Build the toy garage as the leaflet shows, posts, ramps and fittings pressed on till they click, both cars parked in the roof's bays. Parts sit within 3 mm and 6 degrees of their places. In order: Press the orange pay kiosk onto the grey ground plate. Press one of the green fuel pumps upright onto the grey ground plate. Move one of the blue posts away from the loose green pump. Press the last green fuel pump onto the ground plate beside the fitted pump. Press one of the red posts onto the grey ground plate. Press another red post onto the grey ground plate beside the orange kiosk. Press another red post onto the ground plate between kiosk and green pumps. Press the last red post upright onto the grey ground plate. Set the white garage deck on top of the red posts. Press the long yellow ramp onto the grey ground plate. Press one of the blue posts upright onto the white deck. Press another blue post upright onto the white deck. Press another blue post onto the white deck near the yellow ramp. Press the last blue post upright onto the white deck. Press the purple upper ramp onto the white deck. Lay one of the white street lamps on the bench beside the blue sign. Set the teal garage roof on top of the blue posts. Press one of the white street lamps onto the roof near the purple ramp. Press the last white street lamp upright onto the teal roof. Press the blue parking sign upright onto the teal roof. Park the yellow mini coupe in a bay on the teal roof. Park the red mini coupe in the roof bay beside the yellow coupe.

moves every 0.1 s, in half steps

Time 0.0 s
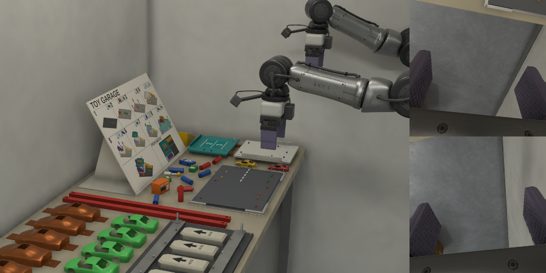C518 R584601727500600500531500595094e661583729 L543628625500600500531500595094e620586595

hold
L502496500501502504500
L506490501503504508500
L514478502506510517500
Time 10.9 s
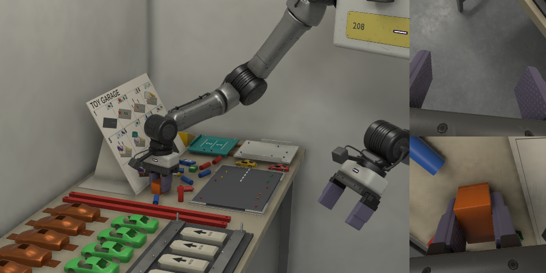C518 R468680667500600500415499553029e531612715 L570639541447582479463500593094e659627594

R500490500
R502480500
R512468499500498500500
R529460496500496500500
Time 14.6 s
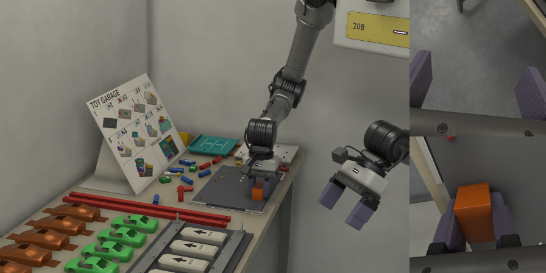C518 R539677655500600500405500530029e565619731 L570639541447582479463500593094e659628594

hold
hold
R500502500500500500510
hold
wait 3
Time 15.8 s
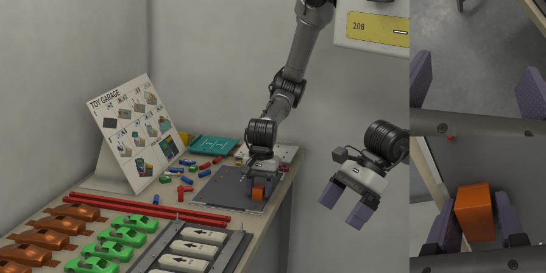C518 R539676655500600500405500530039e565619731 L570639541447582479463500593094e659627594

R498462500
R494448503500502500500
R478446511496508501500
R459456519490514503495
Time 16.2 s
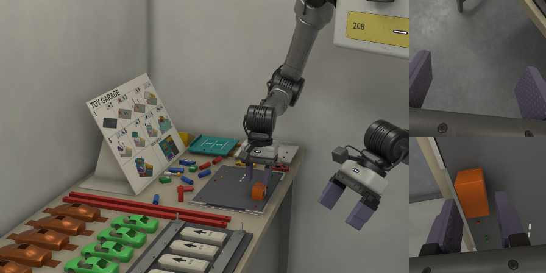C518 R538667655500600499405500531039e564617734 L570639541447582479463500593094e659627594

R432478532483520506500
R408500541478528511500e505478543
R395512549476534513500e511480540
R391518553474536515500e512482532
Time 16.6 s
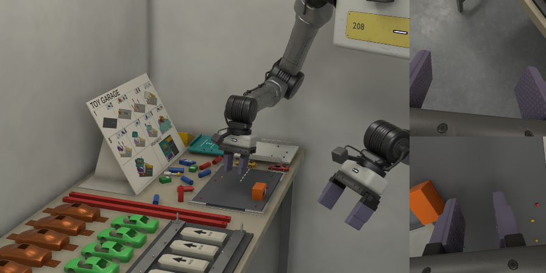C518 R519664664491598484414500551034e564613742 L570639541447582479463500593094e659627594

R386520554473536519500e511486524
R384520556477536521500e508494513
R384518556479536522500e506502501
R386518556479536522500
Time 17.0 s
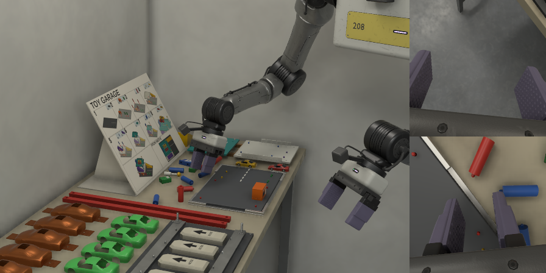C518 R494668677471592472431500572034e565611745 L570639541447582479463500593094e659627594

R399516550481532522500
R414514544485528520500
R440510531492520515500
R464508518495512509500
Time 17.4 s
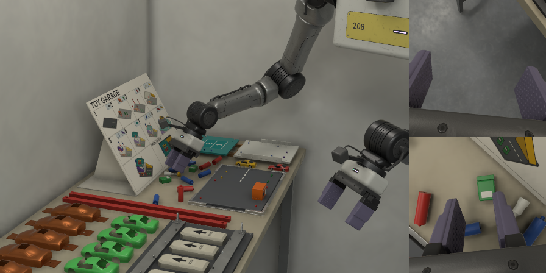C518 R475671686453583470447500585034e564613742 L570639541447582479463500593094e659627594

R483506506
R496502501
hold
hold
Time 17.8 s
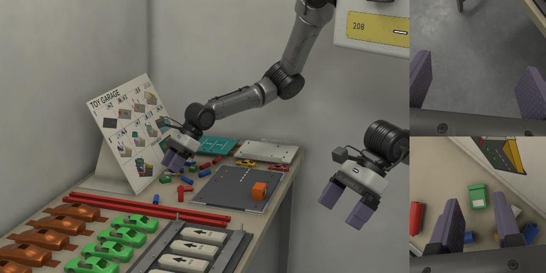C518 R473672687451582470449500586034e564613741 L570639541447582479463500593094e659627594

R498508498
R497518496500502500500
R493526493
R493532491502502500500
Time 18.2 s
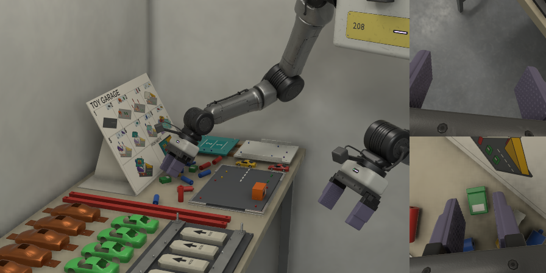C518 R472675686451582471449500586034e563615739 L570639541447582479463500593094e659627594

R495524495
R498514498
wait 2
R500500500500500500466
hold
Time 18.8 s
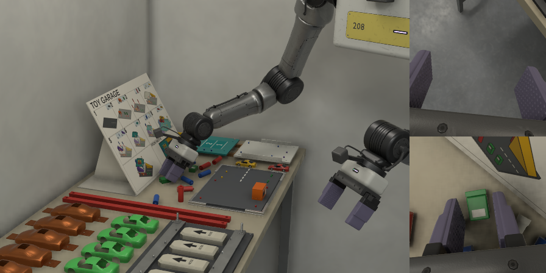C518 R471679686450582472450499587034e562616737 L570639541447582479463500593094e659627594

hold
hold
hold
hold
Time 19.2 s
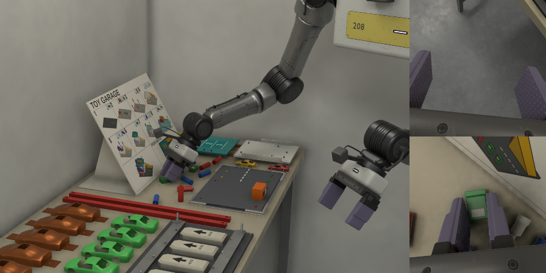C518 R471679686450582472450499587021e562616737 L570639541447582479463500593094e659627594

hold
hold
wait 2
R500490500
R500478500
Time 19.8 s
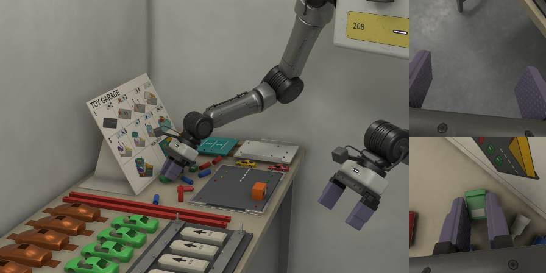C518 R471677686450582472450499587021e562616737 L570639541447582479463500593094e659627594

R500458500
R500440500
R502428500498502498500
R510428499497504492500
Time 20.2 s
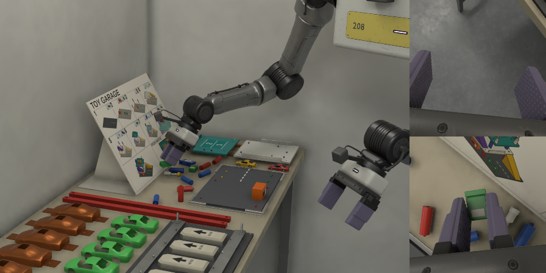C518 R472664686451583472451501587021e563613741 L570639541447582479463500593094e659627594

R527450493494510481500
R543476491492516469500
R566504486488524454500
R581520484485528444500
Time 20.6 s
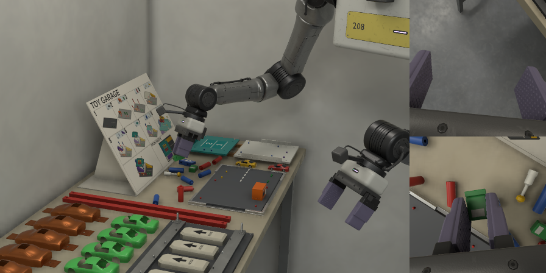C518 R481659684467590471463516592021e565613742 L570639541447582479463500593094e659627594

R591526483485528442500
R595522486489524440500
R596516488493522439500
R598510490497520439500
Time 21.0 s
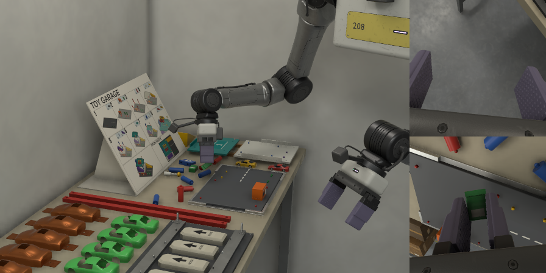C518 R504664680508594466497534594021e570616739 L570639541447582479463500593094e659627594

R602502492502518438500e524512483
R603494495504516436500e520508488
R605486501508512433500e500490516
R606480507515508431500e481474542
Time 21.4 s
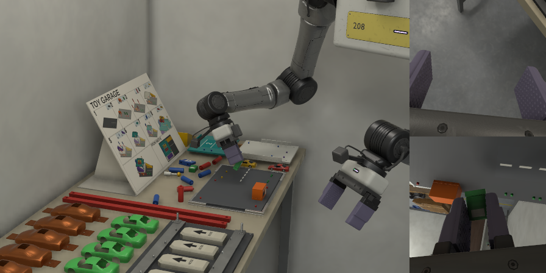C518 R527662680548582467522524594021e573616738 L570639541447582479463500593094e659627594

R601478515516504434500e469466553
R593482516518502440500e466464548
R571504513514502453500e470474531
R545528510510502469500e474486515
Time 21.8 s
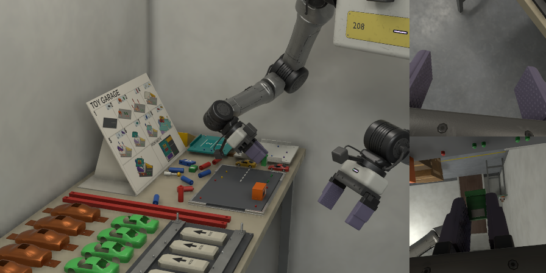C518 R545661682576560474530503595021e567610748 L570639541447582479463500593094e659627594

R524548505506502483500e469490506
R506554503e472496497
R498544502e487504490
R500528500e497506492
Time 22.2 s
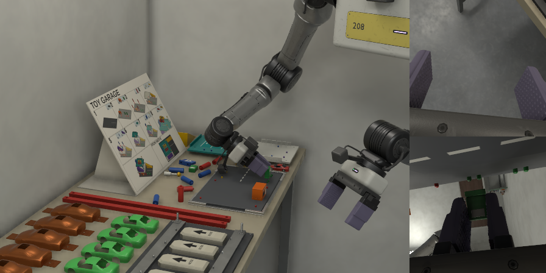C518 R547671683578557475531500595021e562609747 L569639541447582479463500593094e659627594

hold
hold
R498500500
hold
hold
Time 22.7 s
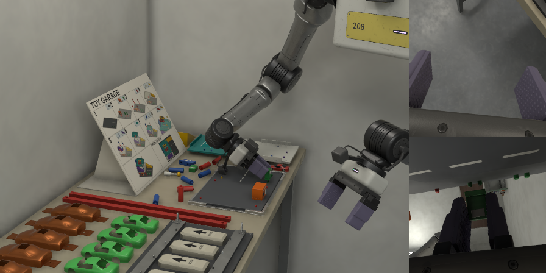C518 R547672683578557475530500595021e562610747 L570639541447582479463500593094e659627594

R502502500
R502506498
R502506498
R500504500
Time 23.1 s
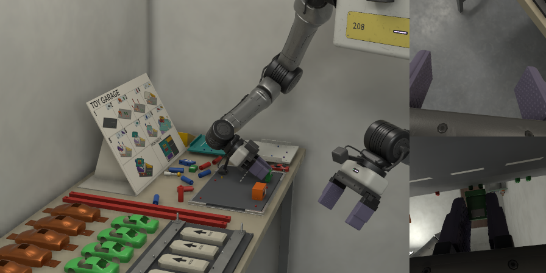C518 R547672683578557475530500595021e562610746 L570639541447582479463500593094e659627594

R500506502
R500508500
R502510498
R502512498
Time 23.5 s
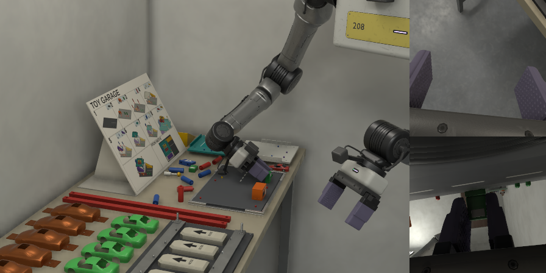C518 R547674683578557475530500595021e562610746 L569639541447582479463500593094e659627594

R504516499
R506520497
hold
hold
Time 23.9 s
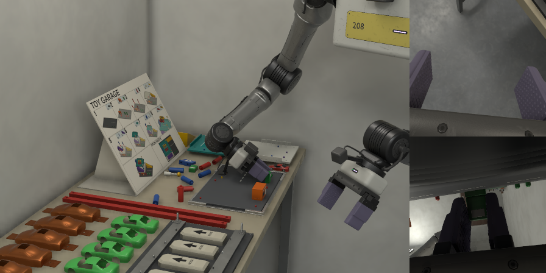C518 R547674683579555475530500595021e562611745 L569639542447582479463500593094e659627594

R504512499
R502504500
R500502500
hold
hold
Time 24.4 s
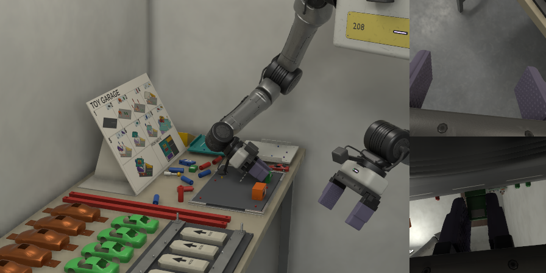C518 R547674683579556475530500595021e562610746 L570639541447582479463500593094e659628594

hold
R500502500502500502510
hold
hold
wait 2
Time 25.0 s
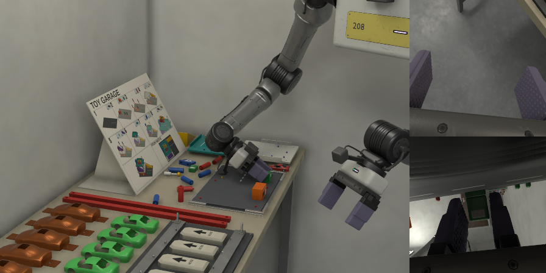C518 R547674683579557475530500595031e562610746 L570639541447582479463500593094e659627594

hold
hold
hold
R500492500
R498482500
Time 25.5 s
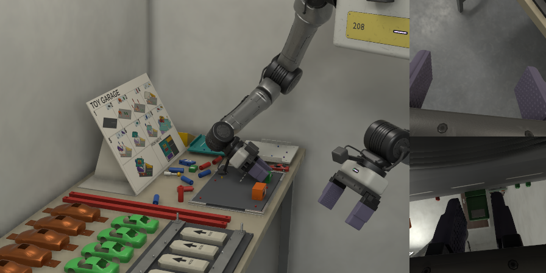C518 R547673683578557475530500595031e562610746 L570639541447582479463500593094e659627594

R489472505501500506500
R475466509504498515500
R449474518509496527500
R424486525511494542493
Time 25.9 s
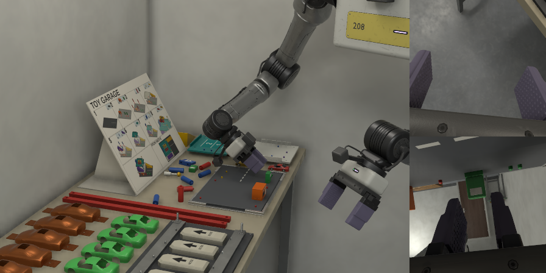C518 R541667685571567479529500596031e560606750 L570639541447582479463500593094e659627594

R399500534513492554500
R382512540516490564500
R374518541518490569500
R372518539515490570500
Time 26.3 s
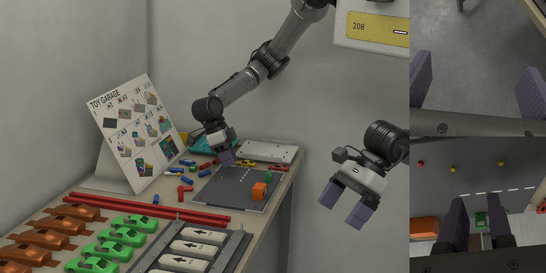C518 R520669692541591490523500597024e552600755 L570639541447582479463500593094e659627594

R372516541513490570500
R376512541511490570500
R389510535510490564500
R408508529509492554500
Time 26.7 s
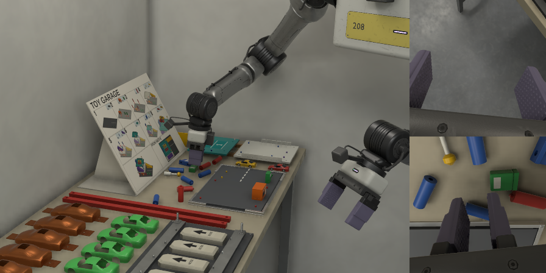C518 R490672702485599502515500599024e550597756 L570639541447582479463500593094e659627594

R435506520505494537500
R462504513503496523500
R483502506
R496502501500500504500
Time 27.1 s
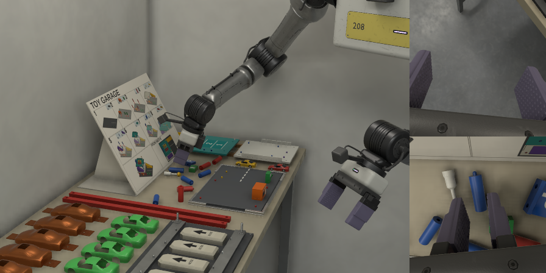C518 R480672705467594504511500599024e550598756 L570639541447582479463500593094e659627594

hold
hold
hold
hold
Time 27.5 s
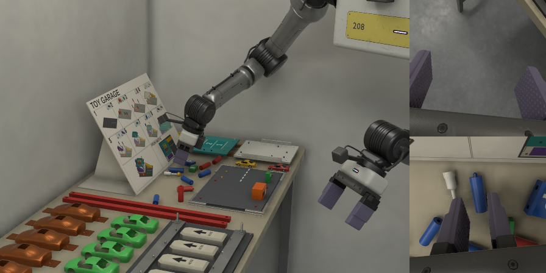C518 R480672705466594504511500599024e550598756 L570639541447582479463500593094e659627594

R494508501
R486516502
R478526501
R473532503500502500500
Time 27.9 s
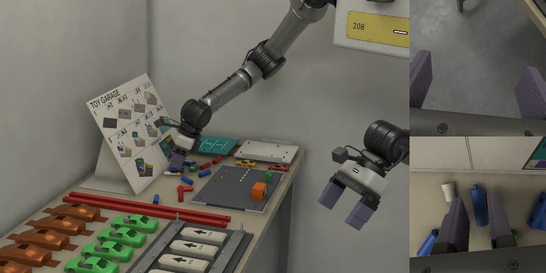C518 R476677705466594504512500599024e549600753 L570639541447582479463500593094e659627594

R484526502
R494514501
R500506500
R500502500
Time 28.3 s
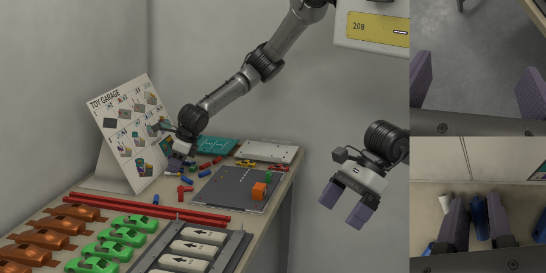C518 R475680705466594504512500599024e548602750 L570639541447582479463500593094e659627594

hold
R500500500500500500476
hold
hold
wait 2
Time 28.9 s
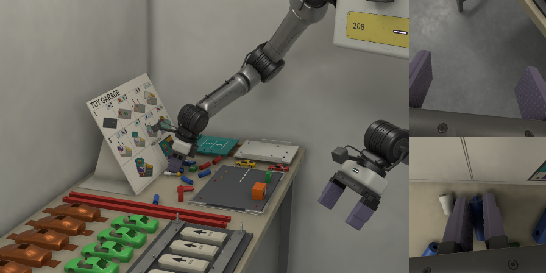C518 R475680705466594504512500599014e548602750 L570639541447582479463500593094e659627594

hold
hold
hold
R500492500
R500482500500498500500
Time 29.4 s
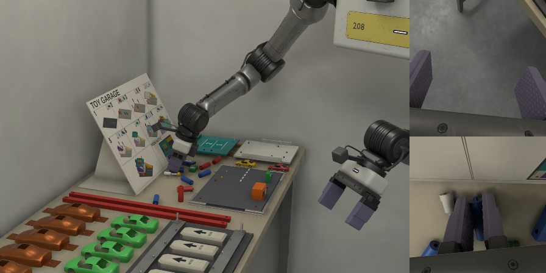C518 R475679705466594504512500599014e548602751 L570639541447582479463500593094e659627594

R499470496500494500500
R497462490500486500500
R497466479500472500500
R496474469500456500500
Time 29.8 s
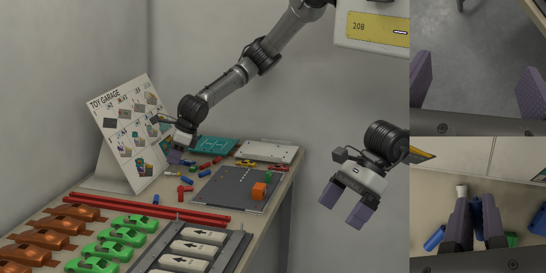C518 R475672702466594499496500600014e546597754 L570639541447582479463500593094e659627594

R493488457500442500500
R492498451500432500500
R494504449500428500500
R496504449500428500500
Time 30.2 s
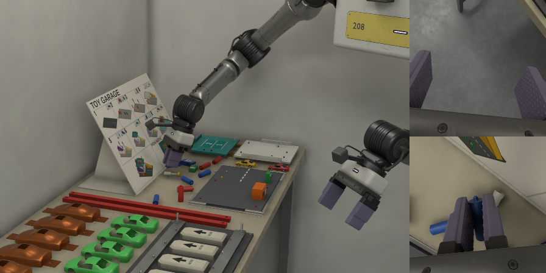C518 R473671691471594482447500585014e536591754 L570639541447582479463500593094e659627594

R496504447500428498500
R496504449500428498500
R496508453500434500500
R497514459500442500500
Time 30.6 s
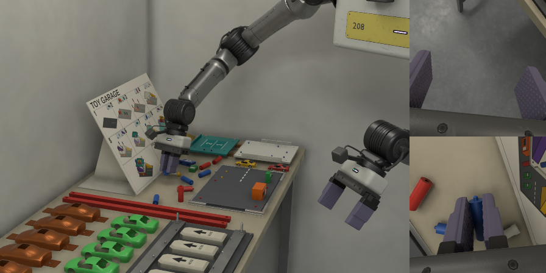C518 R472673681484594470412500548014e526588749 L569639541447582479463500593094e659627594

R500518470500456500500
R500520480500472500500
R501518492500486500500
R500514498
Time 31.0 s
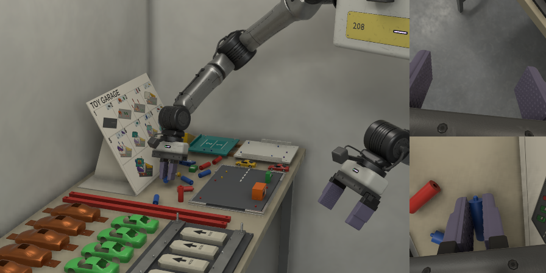C518 R472677677490594468405500531014e524590744 L570639541447582479463500593094e659627594

hold
R500502500
hold
hold
R502504500500498500500
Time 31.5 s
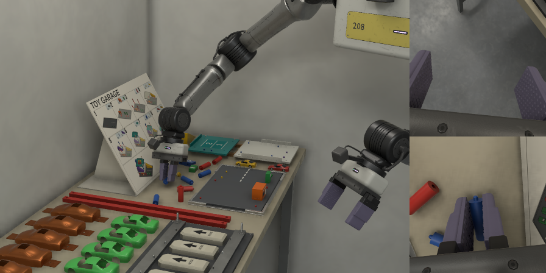C518 R472678677490594468405500531014e524591743 L570639541447582479463500593094e659627594

R504506502
R502508502
R500508502
R500508500
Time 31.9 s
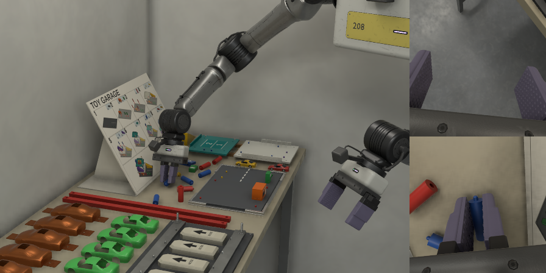C518 R472679677490594468405500530014e524592743 L570639541447582479463500593094e659627594

R500508500
hold
hold
R500502498500500500511
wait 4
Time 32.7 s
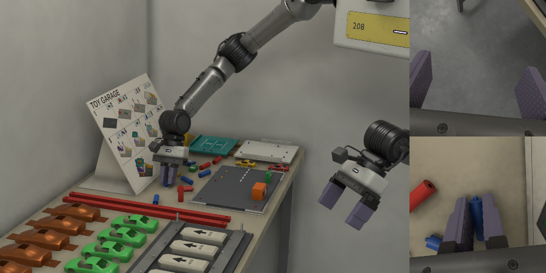C518 R472680677490594468405500530014e524592742 L570639541447582479463500593094e659627594

hold
hold
hold
hold
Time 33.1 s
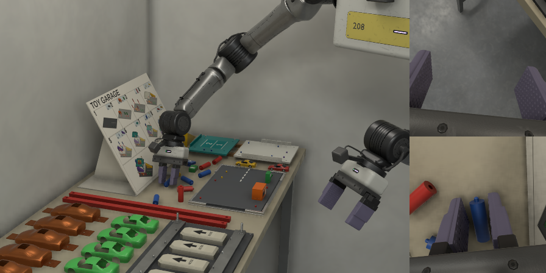C518 R473680677490594468405500530025e524592742 L570639541447582479463500593094e659628594

hold
hold
R500490500
R502478502
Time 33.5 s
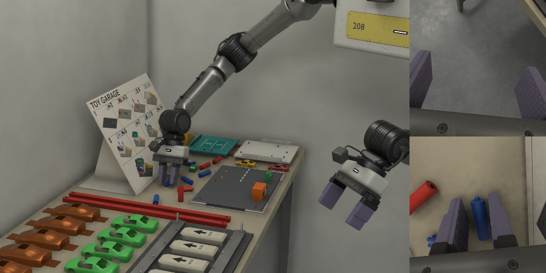C518 R473679677490594468405500530025e524592743 L570639541447582479463500593094e659627594

R505466509508500499500
R510462519519500494500
R518470534536500488500
R526482548552498484509
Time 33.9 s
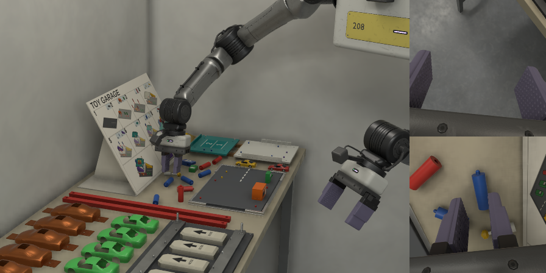C518 R476672683496599487405500530025e521586746 L569639541447582479463500593094e659627594

R535494561565498480500
R540500567573498477500
R541502572577498477500
R538500569575498477500
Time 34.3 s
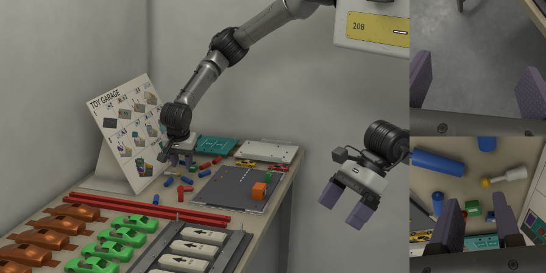C518 R484671698511591540404500528034e517587740 L570639541447582479463500593094e659627594

R535498563569496478500
R530498552561496483500
R524498537546498488500
R516498520527500491500
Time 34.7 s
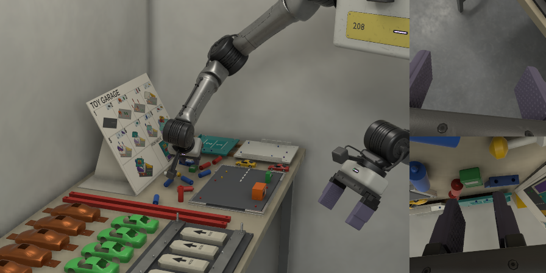C518 R490671708520567572404500526034e516592731 L570639541447582479463500593094e659627594

R505500511513500496500
hold
R500500500
hold
R500502500
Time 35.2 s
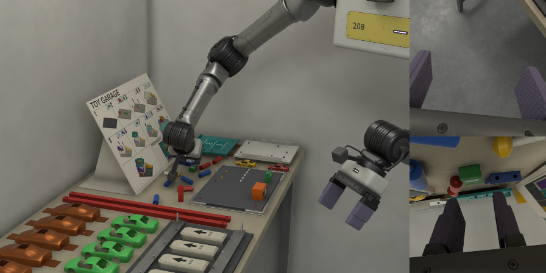C518 R490671709520564574404500526034e516593730 L570639541447582479463500593094e659627594

R502508500
R502516498
R502526498500500502500
R502530498
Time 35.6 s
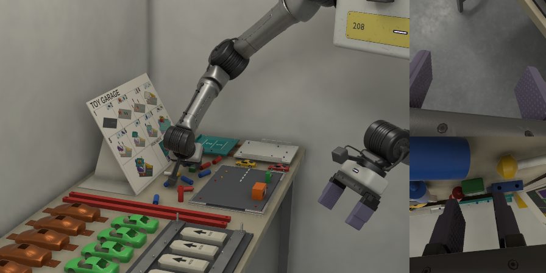C518 R491675708520564574404500526034e517595728 L570639541447582479463500593094e659627594

R502524500
R500514500
hold
hold
R500500500500500500466
